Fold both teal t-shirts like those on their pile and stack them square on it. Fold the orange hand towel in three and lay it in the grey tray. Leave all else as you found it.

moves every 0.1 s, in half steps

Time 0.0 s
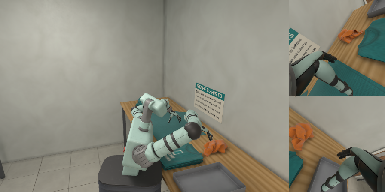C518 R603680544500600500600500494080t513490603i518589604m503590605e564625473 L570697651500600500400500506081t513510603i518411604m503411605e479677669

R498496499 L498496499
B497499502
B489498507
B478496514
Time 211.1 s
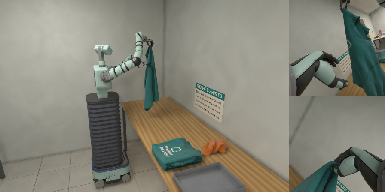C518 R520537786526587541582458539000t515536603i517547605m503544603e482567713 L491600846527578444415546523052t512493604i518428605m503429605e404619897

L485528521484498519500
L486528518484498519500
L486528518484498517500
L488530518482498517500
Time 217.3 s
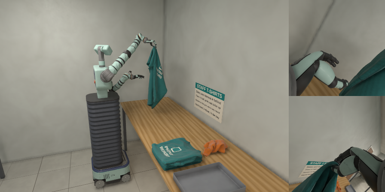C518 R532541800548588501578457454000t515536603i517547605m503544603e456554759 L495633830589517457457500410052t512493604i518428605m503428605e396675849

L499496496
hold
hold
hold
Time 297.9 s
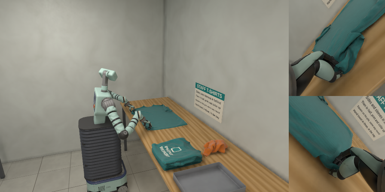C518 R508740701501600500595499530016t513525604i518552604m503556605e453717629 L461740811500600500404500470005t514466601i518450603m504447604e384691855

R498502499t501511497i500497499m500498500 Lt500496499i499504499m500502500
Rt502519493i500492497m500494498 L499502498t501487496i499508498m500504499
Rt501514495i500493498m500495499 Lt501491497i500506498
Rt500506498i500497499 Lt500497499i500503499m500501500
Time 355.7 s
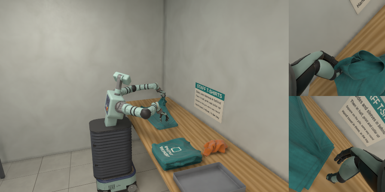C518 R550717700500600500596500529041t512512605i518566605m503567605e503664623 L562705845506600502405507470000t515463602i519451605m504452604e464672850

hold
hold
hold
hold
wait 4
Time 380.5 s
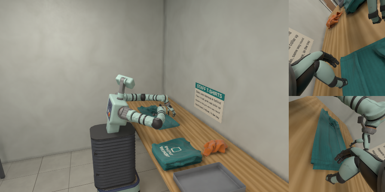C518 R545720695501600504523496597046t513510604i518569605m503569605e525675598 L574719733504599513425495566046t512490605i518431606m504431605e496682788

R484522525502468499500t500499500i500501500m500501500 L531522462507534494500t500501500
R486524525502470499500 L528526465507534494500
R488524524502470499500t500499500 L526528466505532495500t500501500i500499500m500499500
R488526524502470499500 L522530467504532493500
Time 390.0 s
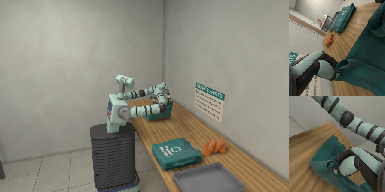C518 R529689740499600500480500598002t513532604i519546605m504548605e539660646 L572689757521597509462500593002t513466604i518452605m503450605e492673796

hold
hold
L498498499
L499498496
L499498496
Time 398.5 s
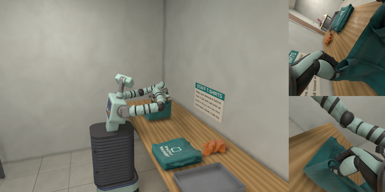C518 R524689752499600500480500598002t513532604i519546605m504548605e534660659 L568689768521597509462499593002t513466604i518452605m503450605e488673809

B497558499
B497561500
B497561500
B497558500
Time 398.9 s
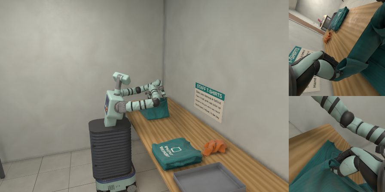C518 R515689777500600500480500598002t513532604i519546605m504548605e525660684 L559689794521597509462500593002t513466604i518452605m503450605e479673833

B497553500
B497545500
B498534500
B499522500
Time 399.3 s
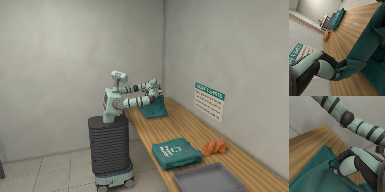C518 R507689797500600499480501598002t513532604i519546605m504548605e518660702 L551689813521597508462500593002t513466604i518452605m503450605e472673852

B500510500
hold
hold
hold
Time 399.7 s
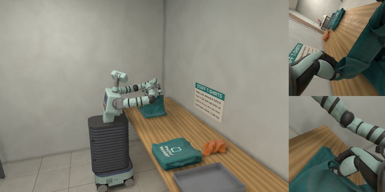C518 R508689798500600500480500598002t513532604i519546605m504548605e517660705 L551689814521597509462499593002t513466604i518452605m503450605e471673854

hold
hold
hold
hold
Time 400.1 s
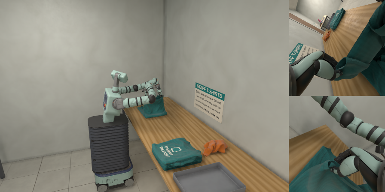C518 R507689799500600500480500598002t513532604i519546605m504548605e517660705 L551689815521597509462500593002t513466604i518452605m503450605e471673854

hold
hold
hold
hold
hold
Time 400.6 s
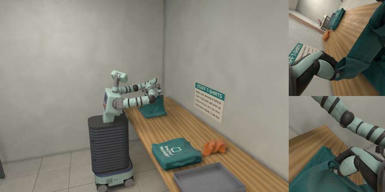C518 R507689798500600500480500598002t513532604i519546605m504548605e517660705 L551689815521597509462500593002t513466604i518452605m503450605e471673854

hold
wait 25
R494502508 L492502508
R488508518500502500500 L488508518
R483514530500504500500 L483512530
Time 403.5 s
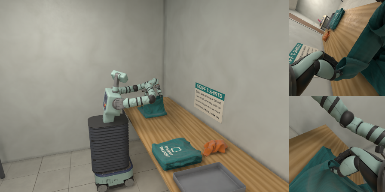C518 R506690800500600500481500598002t513532604i519546605m504548605e517660707 L550691817521597509462499593002t513466604i518452605m503450605e470674856

R483520536502506499500 L482518538
R482524538501506498500 L480522539
R482526538502506499500 L482524538
R483526536502506499500 L483526536
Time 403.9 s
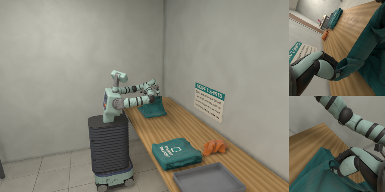C518 R503696809500600500485500599002t513532604i519546605m504548605e516662714 L546696825521597509462500593002t513466604i518452605m503450605e465678862

R484528533500504500500 L482528534
R484530531500504500500 L484530533
R486532531502504499500 L486534531
R487534528501504498500 L487534528
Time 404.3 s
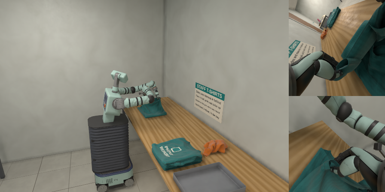C518 R500704817500600500489500599002t513532604i519546605m504548605e515666722 L543704833521597509462500593002t513466604i518452605m503450605e460683867

R487536527502504499500 L487536527
R489538526500504500500 L489536526
R488538524500504500500 L489538526
R488538524502504499500 L488538524
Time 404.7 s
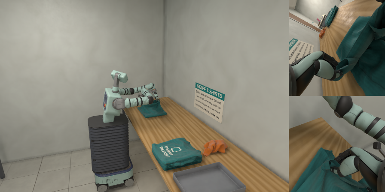C518 R497713823500600500492500600002t513532604i519546605m504548605e513671728 L541713840521597509462500593002t513466604i518452605m503450605e456688869

R490538524502504499500 L488538524
R490538524502504499500 L490538524500500500500
R488540524499504498500 L490538524
R487540522500506500500 L488540524
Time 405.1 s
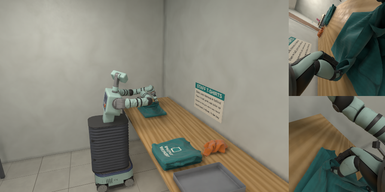C518 R495722829500600499495501600002t513532604i519546605m504548605e510676734 L538722846521597508462500593002t513466604i518452605m503450605e452693871

R489536522502506499500 L489538522
R492528515m500492496 L492526515
R494516508502502499500 L494516508
R497506503 L497506503
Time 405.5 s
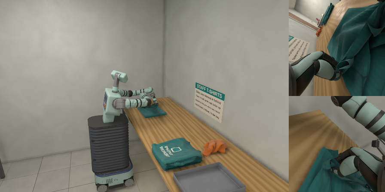C518 R494729834500600500498500600002t513532604i519546605m504548605e508680738 L537729850521597508462500593002t513466604i518452605m503450605e450696871

R498500499
hold
hold
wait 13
R498500499 L498498499
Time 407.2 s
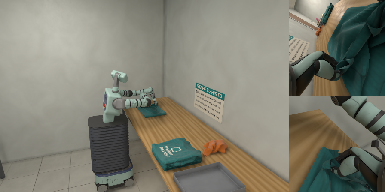C518 R493730834500600500498500600002t513532604i519546605m504548605e508681738 L537730850521597509462500593002t513466604i518453605m503450605e450697871

R496502501 L496502501
R497504503 L495506504
R495508505 L495508505
R496510507 L495508505
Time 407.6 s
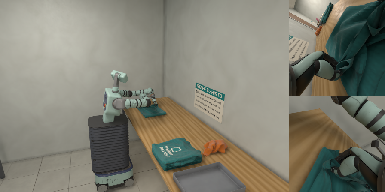C518 R493732835500600500498500600002t513532604i519546605m504548605e507682739 L536732852521597509462500593002t513466604i518453605m503450605e449697871

R495508505 L495508505
R497504503 L497504505t501492497
R496502501 L496502501
R498500499t502516494i498491496m500494498 Lt501495498i500503499
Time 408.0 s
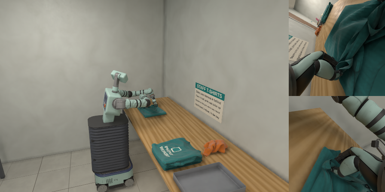C518 R492734836500600500498500600002t513532604i519546605m504548605e506683741 L536734853521597509462500593002t513466604i518452605m503450605e448698871

Rt501504498i498498499m500499499 L498496499t500502500i500499500m501500500
Rt500495500i499505500m500504500 Lt500507501i500495501m500498501
Rt500493501i500506501m500505500 Lt500508501i500495501m500497501
Rt500493501i500506501 Lt500507500
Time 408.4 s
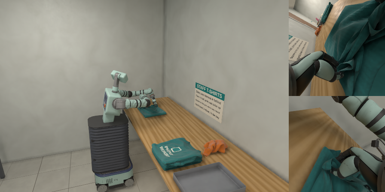C518 R492734836500600500498500600011t512528604i518551605m504552605e506683741 L536734853521597509462500593012t513473605i518448605m503448606e448698871

Ri500503500 Lt500503500m500499500
Rt500499500
Rt500499500i500502500m500502500 Lt500502500i500498499m500498499
Rt500497500i500503500m500503500 Lt500503500i500496500m500496500
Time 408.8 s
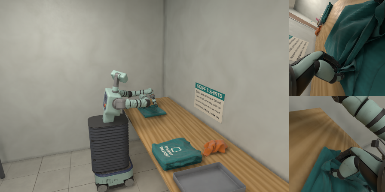C518 R492734836500600500498500600016t512525605i518554605m504554605e506683741 L536734853521597509462500593015t513475604i518447605m503447605e448698871

hold
Lm500498500
Rt500498500i500502500m500502500 Lt500503500i500498500m500498500
Rt501497500i500503500m500503500 Lt500503500i500497500m500497500
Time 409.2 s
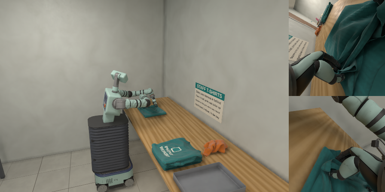C518 R492734836500600500498500600022t512522605i518557605m504557605e506683741 L536734853521597509462500593022t513478604i518443605m503443605e448698871

hold
hold
R498496499 L498496499
R495498505 L495496505499500502500
R491498513504496499500 L494498514497500505500
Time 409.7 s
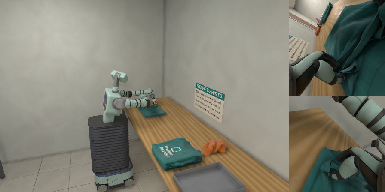C518 R492734837500600500498500600026t513520605i518559605m504559605e505683741 L535734854520598508462500593026t513480604i518441606m503441605e448698871

R487498522508494500500 L490498524498500507500
R488498530511494501500 L488496530498500509500
R486498533513496501500 L487496535496500509500
R486496531516496500500 L487496535496500507500
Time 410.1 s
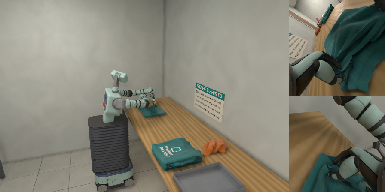C518 R490734844499600507494493600027t513520605i518559605m504559605e502686745 L533734860514599505462500593026t513480604i518441606m503441605e449696872

R485494529519496501500 L486494533498500509500
R487490527519498501500t500498500i500502500m500502500 L488488530498500509500t500502500i500498500m500498500
R489478520517502502500 L492476523498500509500
R494466510513504501500i500502500 L493464512498500509500t500502500
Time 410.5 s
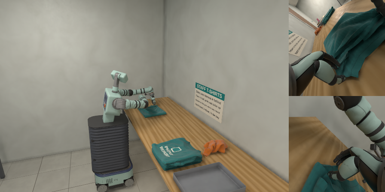C518 R487732851498598520493480598029t513519605i518560605m504560605e500689746 L531732867508600503463500593029t513481604i518440606m503440605e451693872

R497460503508508500500t500498500i500502500m500502500 L495458504498500507500t500503500i500498500m500498500
R498458499504510499500t500498500i500502500m500502500 L498458499500498506500m500498500
R498458494502510499500t500497500i500502500m500503500 L498458494499498504500t500503500i500498500m500497500
R499458490500512500500i500502500 L502458491497496505500i500498500
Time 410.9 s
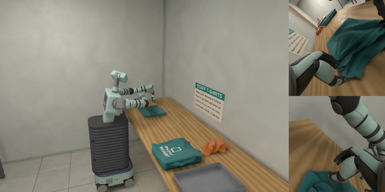C518 R487723851500597524499476597033t513516605i518562605m504563605e502686746 L530723868503600501462500592034t512484604i518438606m503437605e453687871

R501460487498516501500t500498500i500502500m500502500e508470498 L503460487499494504500t500502500i500498500m500498500
R502462485498518501500t500498500i500502500m500502500 L503460482499494502500t500502500i500498500m500498500
R503462481498516501500 L503462481499494502500
R504464478496516501500 L504466478501494502500
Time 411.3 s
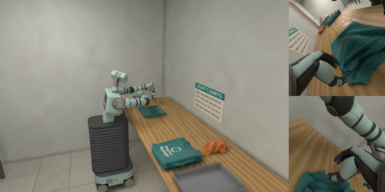C518 R488715849503597523511477597038t513514605i518565605m504565606e504679744 L531715865500600500458500591038t512486604i518435606m503435606e454683871

R503474482496514499500 L503474482500494500500
R503482487498508499500 L503480487
R500490492498504501500 L500488492500498500500
hold
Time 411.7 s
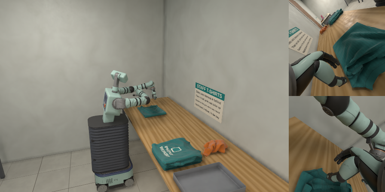C518 R489712846504598520519479596038t513514605i518565605m504565606e505676744 L533712862500600500455500589039t512486604i518435606m503435606e455682871

hold
hold
B498504494
B494512482
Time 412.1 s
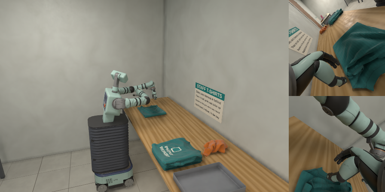C518 R490712845504598520520479596038t513514605i518565605m504565606e504676743 L534712861499600500456499590039t512486604i518435606m503435606e455682871

B491520470
B488528459
B485534448
B483540439
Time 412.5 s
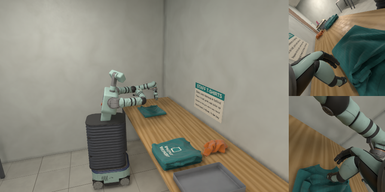C518 R492712844507598519533480592038t513514605i518565605m504565606e494676741 L538712853500600500469500595039t512486604i518435606m503435606e461682874

B482545433
B480547429
B479549427
B480550426
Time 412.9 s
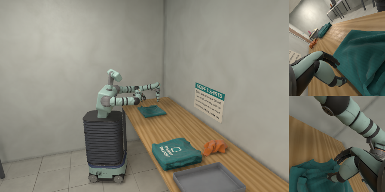C518 R497712840511598517553480582038t513514605i518565605m504565606e477676739 L544711839500600500491500600039t512486604i518435606m503435606e473682876

B481548428
B481545432
B483541438
B485536446
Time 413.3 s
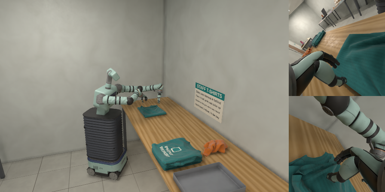C518 R501712835514598514568480570038t513514605i518565605m504565606e459676740 L546712825500600500511500599039t512486604i518435606m503435606e485682875

B487529457
B490521468
B494513480
B498505492
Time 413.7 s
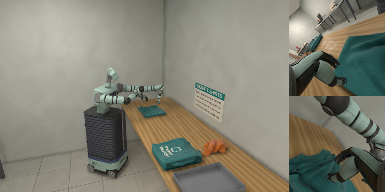C518 R502712833516598513574480564038t513514605i518565605m504565606e451676742 L546712819500600500520500598039t512486604i518435606m503435606e491682873

hold
hold
hold
hold
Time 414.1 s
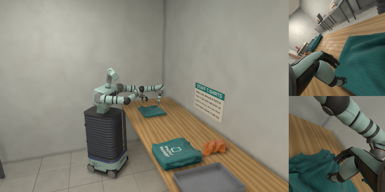C518 R502712833515598513574480564038t513514605i518565605m504565606e451676742 L547712818500600501520500598039t512486604i518435606m503435606e491682874

hold
hold
hold
R498496484500508500500t500499500i500501500 L501496489500498500500t500501500i500499500
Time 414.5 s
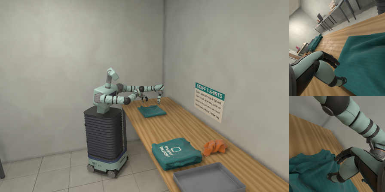C518 R502712832516598513575480563038t513514605i518565605m504565606e451676743 L547712818500600500519500598039t512486604i518435606m503435606e491682874

R495496468498516501500t500498500i500502500m500502500 L505496482499494498500t500502500i500498500m500498500
R495498452499526502500 L509496473501490498500
R497498438499532504500t500498500i500502500 L513496465501488498500t500502500i500498500
R497498437497534505500t500498500 L515498465501488496500
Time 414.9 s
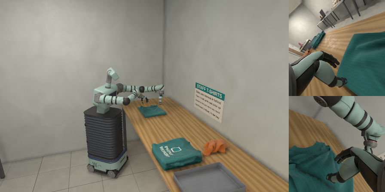C518 R502712821516598509587482547042t512512605i518567605m504567606e450675736 L550712812501600501512499599042t512488604i518433606m503433606e492681869

R497500438497536505500t500498500i500502500m500502500 L515500465501488496500t501502500i500498500m500498500
R499500442497536505500 L514498467501486496500
R499498444497536505500t500498500i500502500 L512498470501486498500t500502500i500498500
R500498446497536505500 L510498470501488498500t500502500
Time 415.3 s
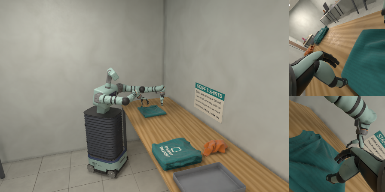C518 R502712808514599504597486521046t512510605i518569605m504569606e449673731 L554712805502600502502498600046t513490604i518431606m503431606e493680862

R498500449497536505500t500498500i500502500m500502500 L509500473501488496500t500502500i500498500m500499500
R501502450498536507500 L508500475501488496500
R504502453500536506500t500498500 L506500478501488498500t500502500m500498500
R505500457500536506500i500501500 L502502479501490498500
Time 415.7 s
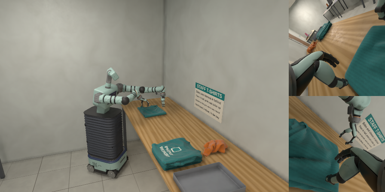C518 R503714797510600500599490493049t512508605i518570605m504571605e449671728 L557713800503600504493497600049t513492604i518430606m503430605e493679857

R505500459500536506500i500501500m500501500 L501502481501490496500t500502500i500499500m500498500
R506502463499534504500 L500502485501490496500
R507504465500534506500t500499500i500501500m500501500 L501504487501490498500i500498500
R509508466502536506500i500501500m500501500 L498506486501490498500t500501500
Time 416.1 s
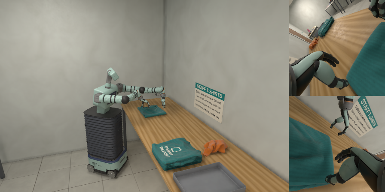C518 R505715789504600499594495467051t512507605i518571605m504571605e449669729 L558715797505600505485496599052t513493604i518428606m503428605e493680856

R509510466502536506500t500498500i500502500m500502500 L498510486501490498500t500501500m500499500
R506512469502534506500 L499514488502490499500
R507516471504534505500 L497514488502490499500t500501500i500499500m500498500
R507518471504534505500 L497516490501490498500t500501500
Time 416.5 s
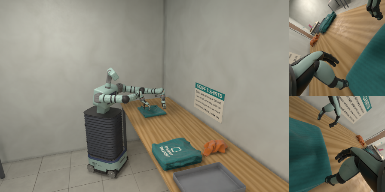C518 R508719782500600501582501443054t512506605i518573605m503573605e450668731 L558719794506600507477495597054t513494604i518428606m503427605e493681854

R505518474504534505500i500501500m500501500 L496518493501490498500
R506520476505536505500 L494520493502490499500t500501500
R506520478505534505500 L494520493502492499500
R504514484503526503500 L493514496501494498500
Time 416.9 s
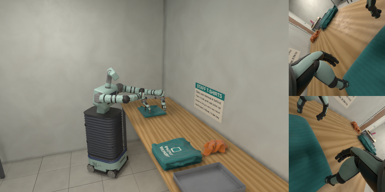C518 R509724777496600505564506424055t512506605i518573605m503574605e450669734 L558724792506599509471493595055t513494604i518427606m503427605e492684855

R499508490502516501500 L493508498501496498500
R497502497
R498498499500502500500
hold
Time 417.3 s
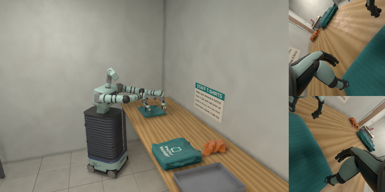C518 R510725777496600506560507420055t512506605i518573605m503574605e450669735 L558725792506599509469493595055t512495604i518427606m503427605e492685855

hold
R500502500 L497502503500498500500
R501510502500502500500 L495510505
R502518506500504500500 L496518507500498500500
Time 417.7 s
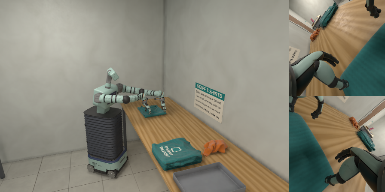C518 R510727777496600506559507420055t512506605i518573605m503574605e451670736 L558727793506599509469493595055t512495604i518427606m503427605e492686856

R504522505500504500500 L496522509500496500500
R503526503 L496526507
R501526502499502498500 L495526504
R498526501 L496526501
